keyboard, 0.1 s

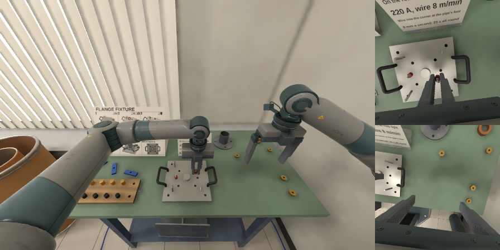R 305 405 324, 0 100 0, 100 0 0, 128. L 39 531 359, -1 100 0, 100 1 1, 14. Base. Head 0 35. Camera 757, 0 58 81, 100 0 0

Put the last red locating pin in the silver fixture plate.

L> d1 f7 x14
